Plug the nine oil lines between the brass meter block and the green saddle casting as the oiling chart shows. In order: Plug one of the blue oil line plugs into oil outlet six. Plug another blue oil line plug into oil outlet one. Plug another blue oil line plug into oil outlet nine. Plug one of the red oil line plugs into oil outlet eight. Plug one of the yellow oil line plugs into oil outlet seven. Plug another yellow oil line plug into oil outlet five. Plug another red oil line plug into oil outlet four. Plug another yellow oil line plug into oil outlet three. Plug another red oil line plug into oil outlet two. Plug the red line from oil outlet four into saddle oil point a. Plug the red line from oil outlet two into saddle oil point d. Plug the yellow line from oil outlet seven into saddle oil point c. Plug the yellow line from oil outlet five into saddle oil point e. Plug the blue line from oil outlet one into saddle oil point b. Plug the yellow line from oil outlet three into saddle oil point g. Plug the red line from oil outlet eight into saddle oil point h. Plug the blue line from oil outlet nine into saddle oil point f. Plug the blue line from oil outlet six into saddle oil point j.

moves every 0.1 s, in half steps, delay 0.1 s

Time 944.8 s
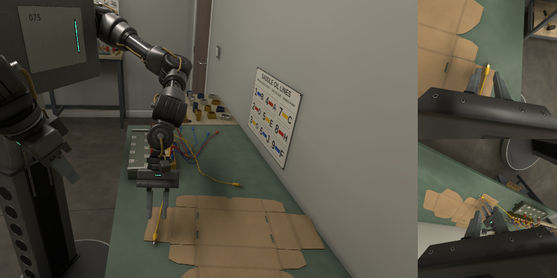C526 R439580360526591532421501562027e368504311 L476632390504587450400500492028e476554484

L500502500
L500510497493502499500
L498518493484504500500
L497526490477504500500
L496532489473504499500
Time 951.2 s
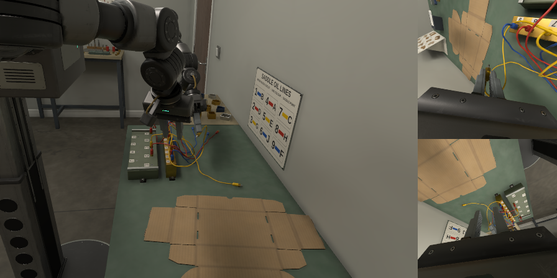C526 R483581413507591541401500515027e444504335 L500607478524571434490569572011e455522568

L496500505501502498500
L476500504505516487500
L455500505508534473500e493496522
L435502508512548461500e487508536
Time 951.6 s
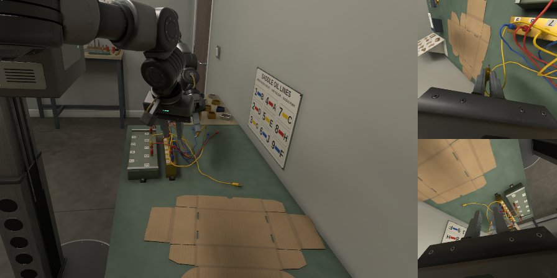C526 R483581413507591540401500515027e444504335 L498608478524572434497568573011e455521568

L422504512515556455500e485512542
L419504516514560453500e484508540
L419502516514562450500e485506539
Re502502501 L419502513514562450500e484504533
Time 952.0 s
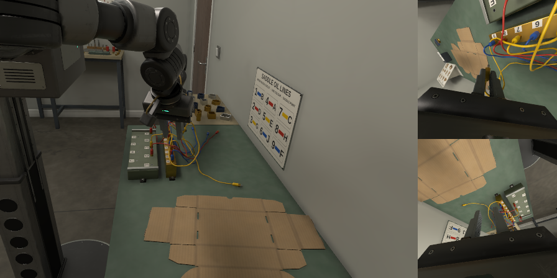C526 R483580413507591541401501516027e444504335 L482608480520571433547553571011e451523576

Re501500498 L420502511513560451500e483516535
L420506511511560450500e481520534
L421512510510560452500e486520522
L441532497507546462500e490548510
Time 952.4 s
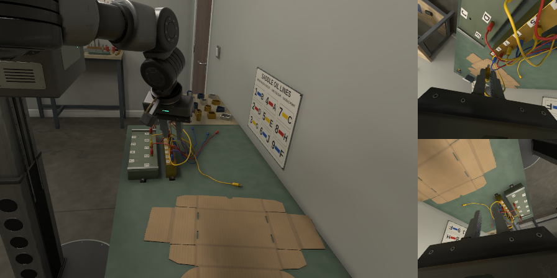C526 R483581413507591541401500516027e444505335 L465609483516571432588521543011e447525584

L464550484504528475500e495566496
L482546484501514488500e500552487
L497528488e501530488
L501518493
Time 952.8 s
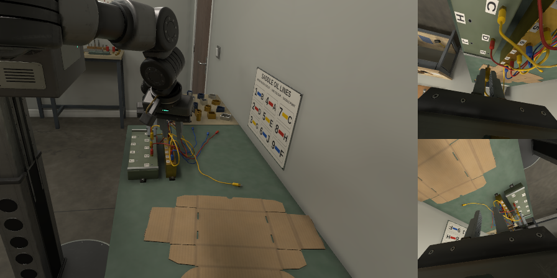C526 R483580413507591540401501516027e444505335 L456617481514570430598500520011e446536584

L500508497
L498502499
hold
hold
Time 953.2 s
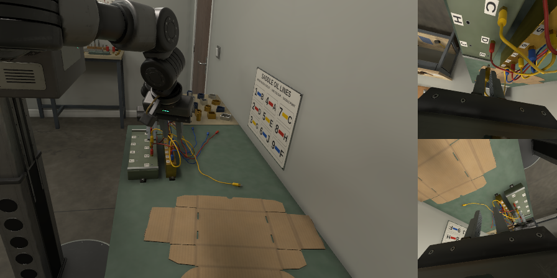C526 R483580413507591541401501516027e444505335 L456620480514570430598500520011e446538583

L500500500
hold
hold
L502502484
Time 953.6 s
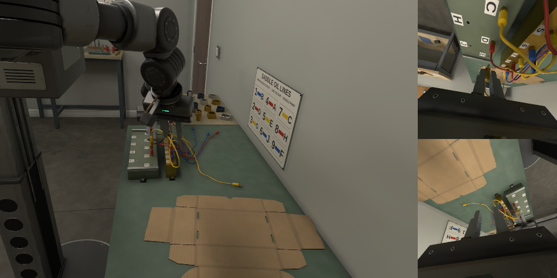C526 R483581413507591541401500516027e444505335 L456620480514570430598500520011e446538583

L506502467
L508506451
L512510446
L509526456
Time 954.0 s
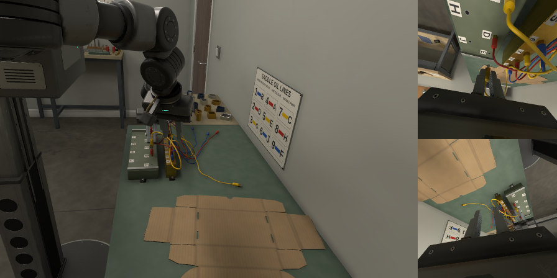C526 R483580413507591540401501516027e444505335 L457620474514570430598500520011e449540577

L505544474
L501544488
L498536499
L500528503e499514492
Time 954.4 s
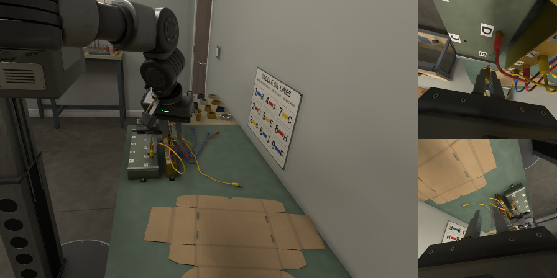C526 R483581413507591541401500516027e444505335 L458628467514570430598501520011e450547570

L500518500e501506493
L501510498e499506494
L500508500e498508496
L499508502e498506499
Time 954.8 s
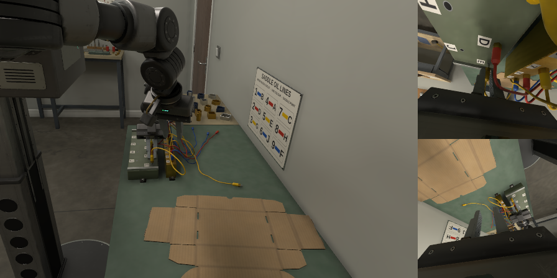C526 R483580413507591541401501516027e444505335 L458633467514570430598500520011e450550569

L499506502e498506499
Le498506499
L499504502
hold
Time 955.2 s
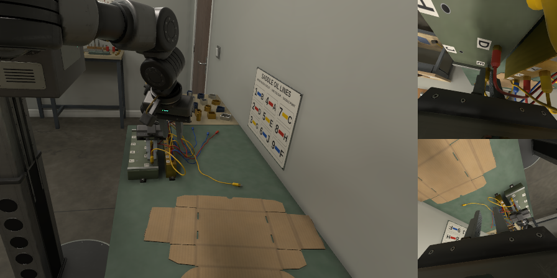C526 R483580413507591541401501516027e444505335 L458634467514570430598500520011e450551569

hold
hold
L499508502
L499512502
L499516502
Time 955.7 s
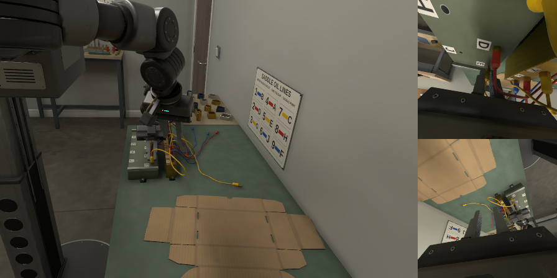C526 R483580413507591541401501516027e444505335 L458634467514570430598500520011e450551569

L499518502
L499520502
L499522502504500501500
L499520502
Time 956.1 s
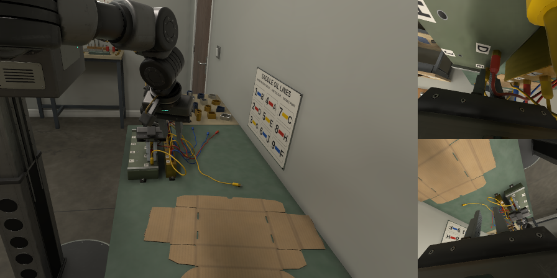C526 R483580413507591541401501516027e444505335 L458636467514569430598500520011e449553569

L500522503
L500526503
L503500500502500501500
L502500501504500501500
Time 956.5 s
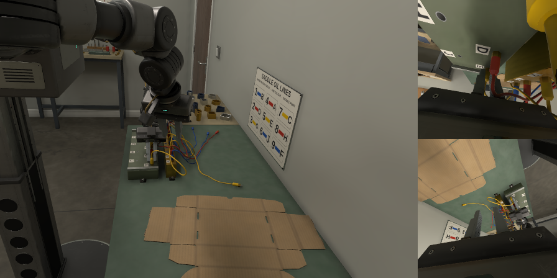C526 R482580413507591540401501516027e444505335 L458636467515569429598500520011e449553569

hold
hold
hold
hold
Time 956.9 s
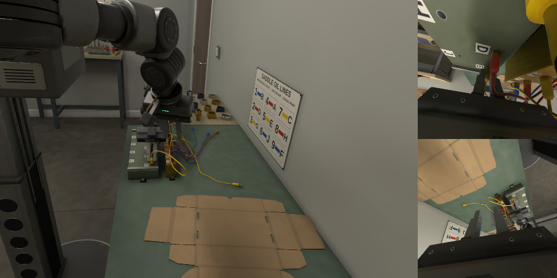C526 R483580413507591541401501516027e444505335 L458636467514570430598500520011e449553569

L500500503502500501500
hold
hold
hold
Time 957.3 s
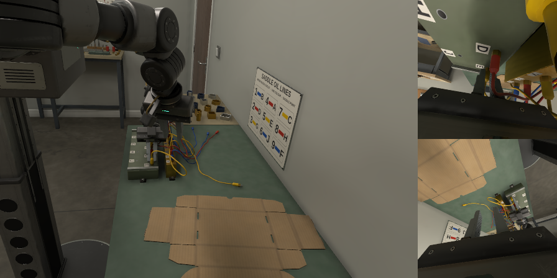C526 R483581413507591541401500516027e444505335 L458636467513570430598501519011e449552569

R494532511496496499500
R490566520490494500500
R487592526486492502500
R487606530484490500500e566528555
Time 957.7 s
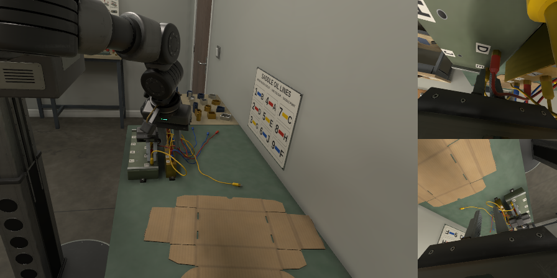C526 R481590416506593536401501512027e449506337 L458636467514570430598500520011e449553569

R483612532484488500500e569538564
R481614531484488500500e565558566
R484612530484488500500e558574566
R485612529486490502500e551574568 Le500500500
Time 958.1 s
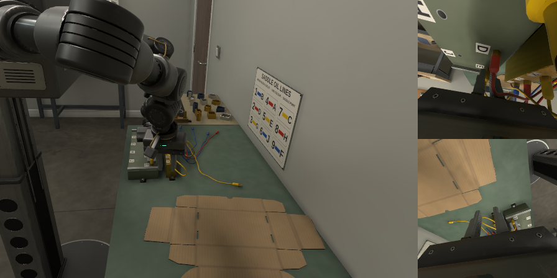C526 R478615422502597525400501503027e463516351 L458636467514570430598500520011e449553569

R487616523489492501500e539576566
R490614515493494499500e525574553
R494592508e509564530
R499562502498500499500
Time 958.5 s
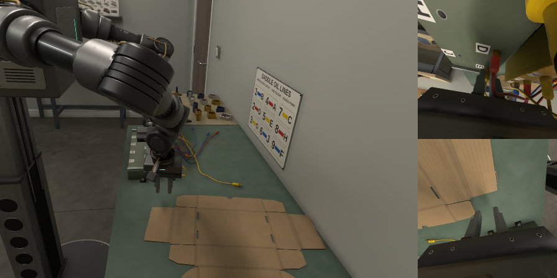C526 R475640427499598518400500497027e472532365 L458636467514570430598501519011e449553569

R501538498
R500524500
R499514502
R500508500
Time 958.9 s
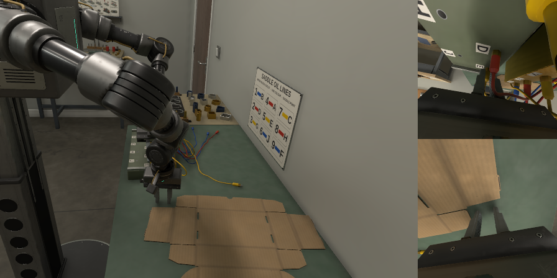C526 R475648427500599517400500498027e472539367 L458636467514570430598500519011e449553569

R503502492500498500500
R502500484500496500500e489504481
R503500477500494500500e481512470
R502500471500494500500e482506471
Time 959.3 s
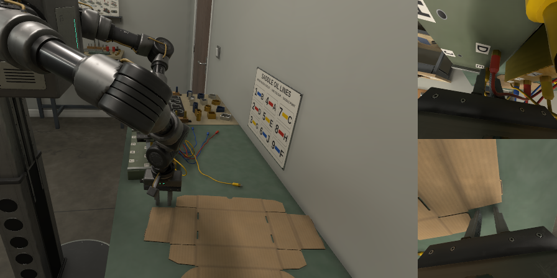C526 R476649424499599517400500495027e471540365 L458636467514570430598500519011e449553569

R503500470500494500500
R505500471500494500500
R505500471500492500500
R503500470500492500500
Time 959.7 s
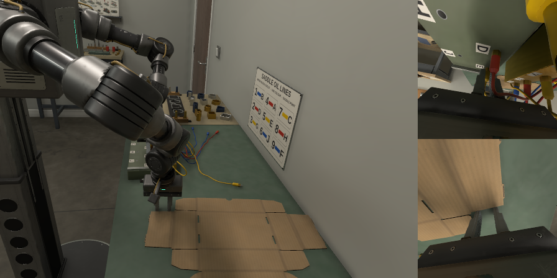C526 R477649418498598517400500491027e468541360 L458636467514570430598500520011e449553569

R503500470500494500500
R503500470500494500500
R504500472500494500500
R504500472500494500500
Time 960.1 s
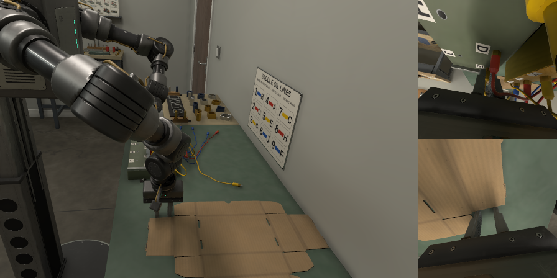C526 R477649411498598517401500485027e465539355 L458636467514570430598500520011e449553569

R503500474500494500500
R503500477
R502500484500496500500
R502500491
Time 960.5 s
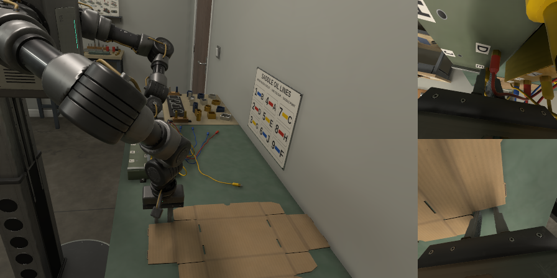C526 R478649405497598518402500482027e462538351 L458636467514570430598500520011e449553569

R502500494e494506495
R500496497e494506495
R498474503e497492495
R499448512
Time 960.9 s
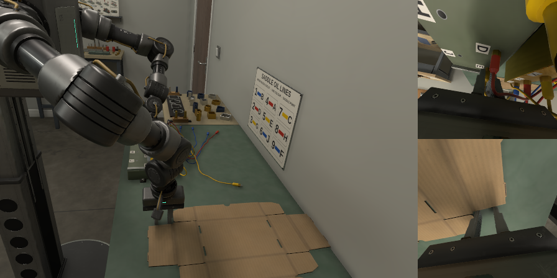C526 R478648404496598517402500480027e461539350 L458636467514570430598500519011e449553569

R497426513
R498414509
R499424504
R499446504
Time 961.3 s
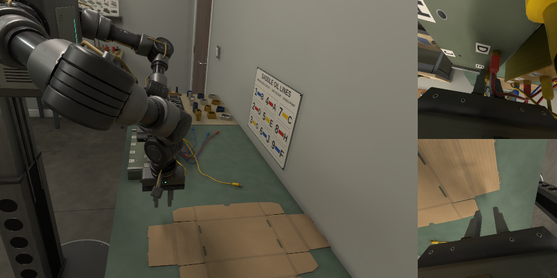C526 R478631406497598518402501480027e460531347 L458636467514570430598500519011e449553569

R500472503499498502500
hold
hold
R499500502
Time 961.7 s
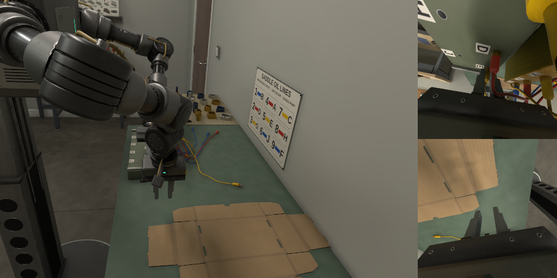C526 R478626406496598517402500480027e459527346 L458636467514570430598500520011e449553569

L500500503503498500510
L500500503503498500508
L500500503500500500500
hold
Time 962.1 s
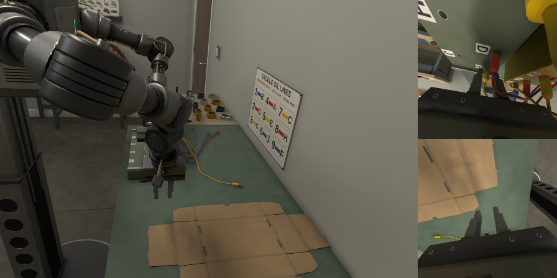C526 R478626406496598517402500480027e459527346 L458636467514571431598500520020e449552569

L498496503
L495478516
L493456528500500500503
L495430529
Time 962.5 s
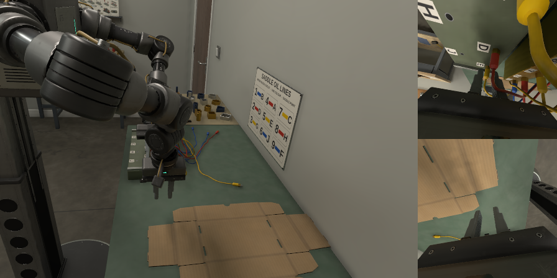C526 R478626406496598517402500480027e459527346 L458632469514571431598500520019e449551571

L496412522500500500506e507424526
L499402512e510412516
L499406504
L500422500
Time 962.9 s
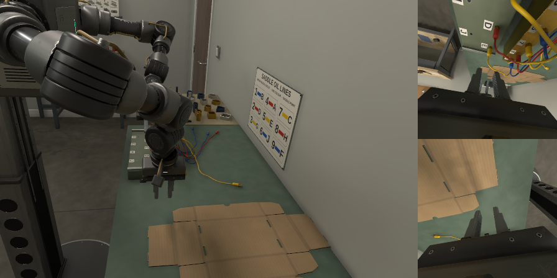C526 R478626407496598517402500480027e459527346 L457613474514570431598500520026e450536577

L498444499
L499470502
hold
hold
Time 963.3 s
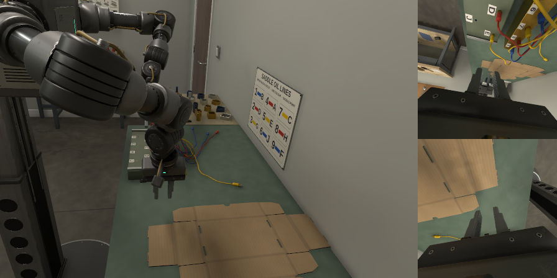C526 R478626406496598517402500480027e459527346 L457603474514571431598500520026e450525578

L501500498
hold
hold
B500500503
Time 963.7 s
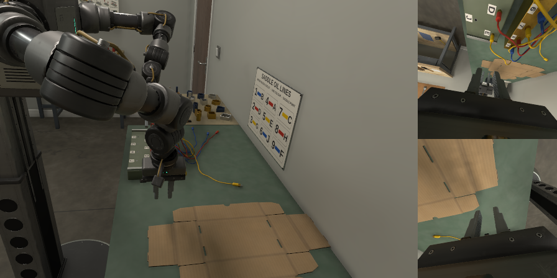C526 R478626406496598517402500480027e459527346 L457603474514571431598500520026e450525578

B500500513
B500500528
R502498504 L499500504 B500500542
B500500553
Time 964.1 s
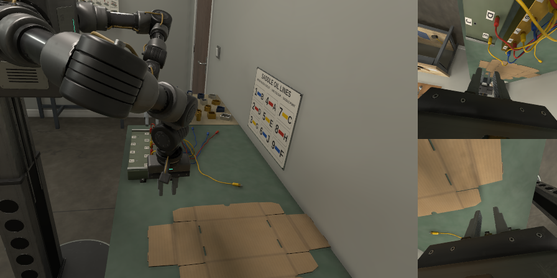C526 R481626413495598517403500474027e464527350 L457603479518571432597500526026e446525582

R501498506 B500500562
B500500567
R499500502 B500500572
B500500572
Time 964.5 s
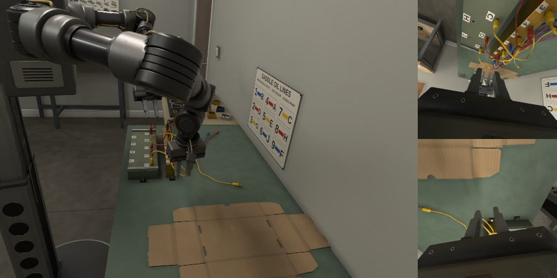C526 R490626438492598516410500456027e485527371 L453603498531571436590500544026e424525596

L499500502 B500500569
B500500563
B500500557
R500500497 L500498497 B500500547
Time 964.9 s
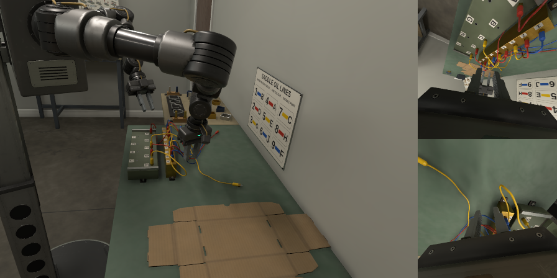C526 R494626466489598513421500438027e503527400 L445603517543571444579500561026e396525607

B500500533
R501500496 L501500496 B500500519
R501500496
R501500496 L502500497
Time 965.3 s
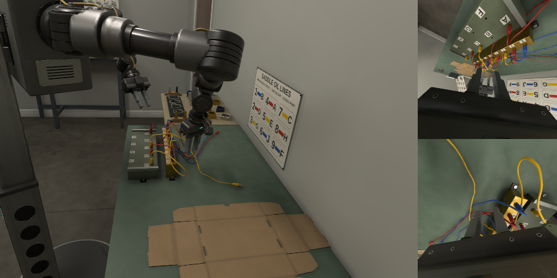C526 R494626478488599512427500432027e509527416 L441603524548570448573500568026e381525610

hold
hold
hold
R499500537504508501500 L488496519491484511500
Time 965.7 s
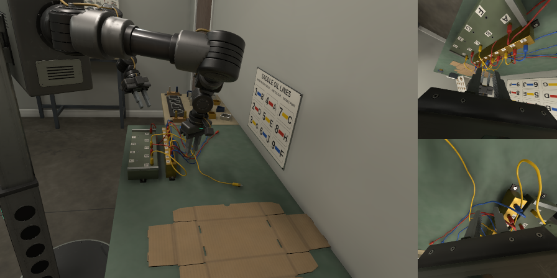C526 R494626477488598513427500432027e509527416 L441603523548571448573500568026e381525610

R498500574509514502500 L474490536483468525500
R499500606510520503500 L465484551478454534500
R498498623513524503500 L462484562475446539500
R496498632515526504500 L458484564471442541500e443466527
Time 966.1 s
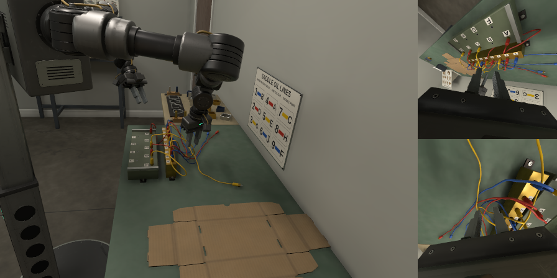C526 R494626494488597520419502441027e511529424 L436601532547573451551522583026e375522613

R497498630515526504500 L459484562471440541500
R499498628516524505500e493518586 L460482560474440540500
R500500627515524507500e490516581 L459484559475442539500
R500498630517524508500 L459482562473438537500
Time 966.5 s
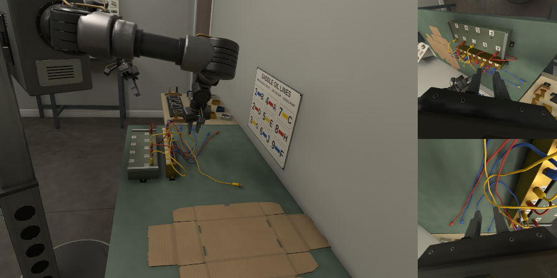C526 R493626523489594533409504458027e510533443 L427597546546578456500549587026e362515619

R499498628517524508500 L459482562474438536500
R497500627514524508500 L459484562474438536500
R498504623514522508500 L459484559476436534500e442470506
R501512610511516506500 L459482559477436533500e438468505
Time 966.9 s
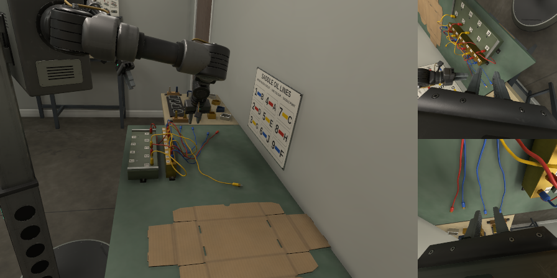C526 R493626551490589544403501475027e506539461 L418593559544581462448558563026e347509623

R501520590508510503500 L460482560475434531500e434474504
R499522566 L459484562475434531500e432494503
R500520543 L459484562477434530500e433502501
R500514526 L459482562477432530500
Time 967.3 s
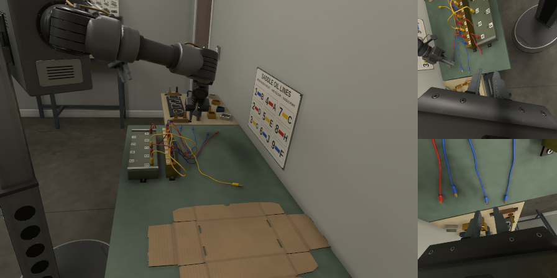C526 R492630569490587549402499481027e498545476 L408590573541585467414548517026e332505623

R501506511 L462482559478434528500
R502504504 L460482560479432527500
L460482560479430524500
L460482560479430524500e446492491
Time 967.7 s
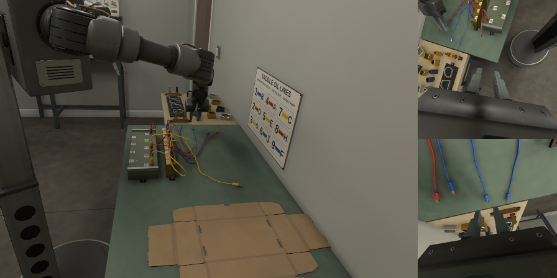C526 R493632571490587549402500481027e495546481 L400585586539588473411529464026e318504623

L459482562479432524500e453486489
L462486554482440519500
L470488545485448516500
L478490534489460511500e478514496
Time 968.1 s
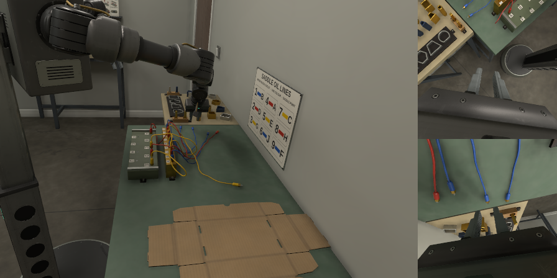C526 R493632571491587549402500481027e495547481 L391582599537590479436508423026e307502620

L486492525494472508500e486516499
L492496514496482505500e494504498
L494498508498490503500e497498498
hold
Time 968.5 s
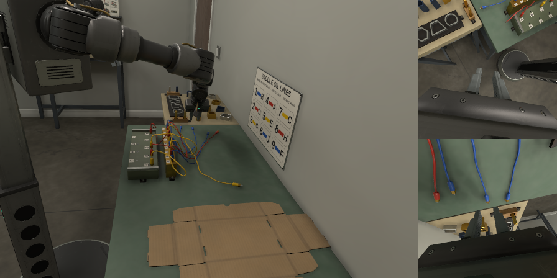C526 R493632571491587549402500481027e495546481 L388581604536591481453500412026e302504620

hold
hold
R499510504509502502500
R497522510516504502500
R496532515522504504500
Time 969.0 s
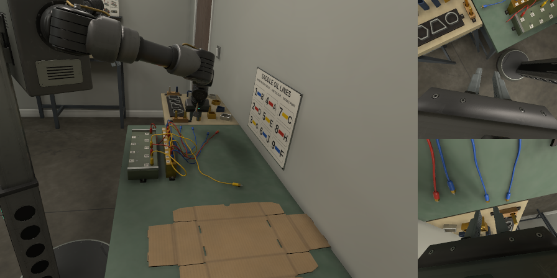C526 R493633572491586551402500482027e495548480 L388581604536591481453500412026e302504619

R495534519528504504500
R496542518528504504500
R496548515523504503500
R497538510513502503500
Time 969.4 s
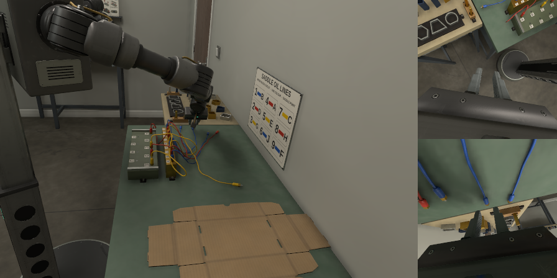C526 R492641575490575565401500485027e494559475 L388581604536591481453500412026e302504619

R498524506
R499514502
R498508499
R500504500
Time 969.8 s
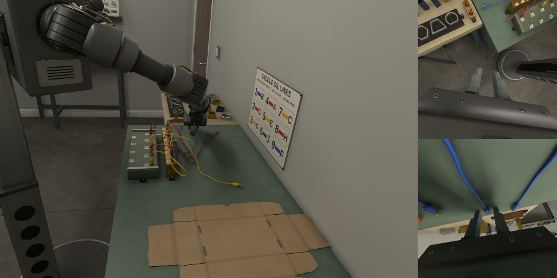C526 R491647577489571570401500485027e490565475 L388581604536591481453500412026e302504619

hold
hold
L502500501
R500502500500500500473
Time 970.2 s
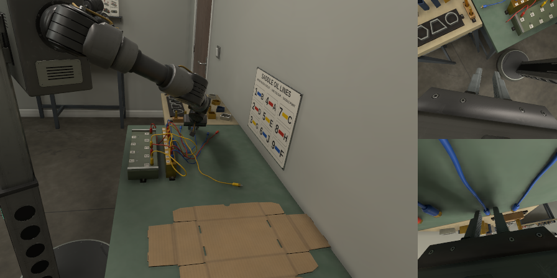C526 R491647577490571570401500485027e490566475 L388581604536591481453500412026e302504619

hold
hold
L500500500
hold
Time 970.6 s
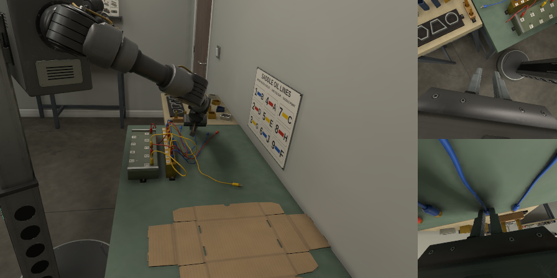C526 R491647577490571570401500485011e490566475 L388580604536591481453500412026e302504619

hold
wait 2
R499466502e518472494
R497430500500496497500e533450487
R487414497501478483500e537436486
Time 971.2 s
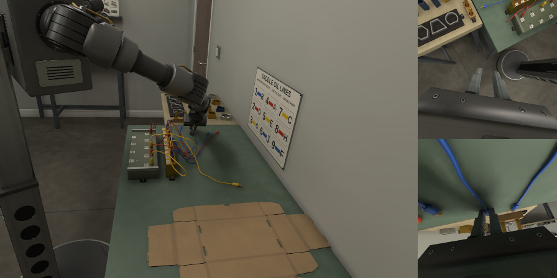C526 R491645577490571570401500485010e492564474 L388581604536591481453500412026e302504619

R472418493505458468500e533432490
R465438493506448459500e524438498
R462458493508442458500
R462466493507440455500
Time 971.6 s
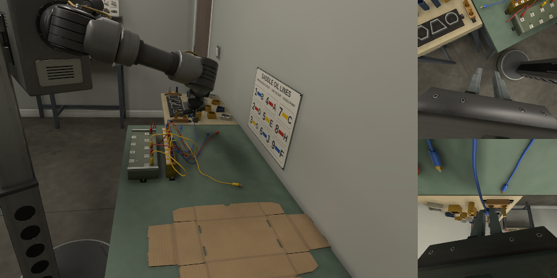C526 R486628576487571569410521461010e499550472 L388580604536591481453500412026e302504619

R462466493509442456500
R462466493510442457500
R461466492510440457500e503448515
R461468492512440459500e502448514
